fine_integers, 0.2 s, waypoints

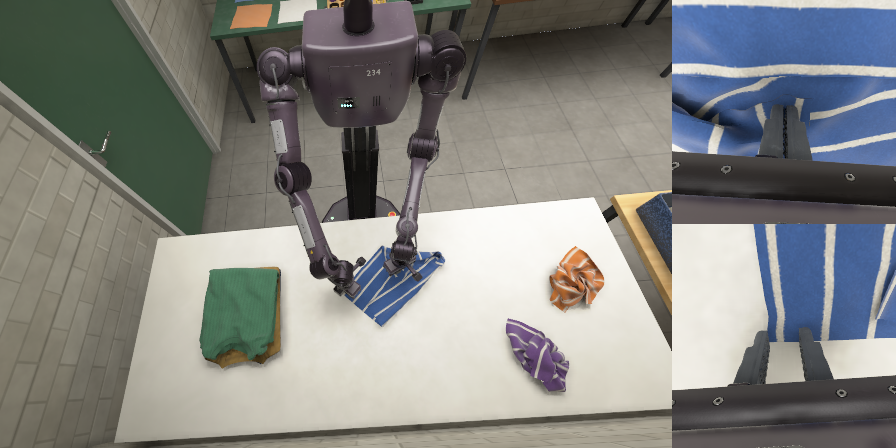R 539 -82 833, 0 0 -100, 65 76 0, 28. L 463 118 815, 0 0 -100, 48 -88 0, 1. Base. Camera 855 -23 2014, -45 -7 -89, 1 100 -9
53889,-8164,83280,10795,29494,30,2800,46319,11775,81465,30409,7731,38,144,0,0,0

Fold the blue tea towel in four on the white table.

53929,-8182,83319,10803,29506,15,2800,46229,11828,81357,30430,7728,15,0,3,12,-3
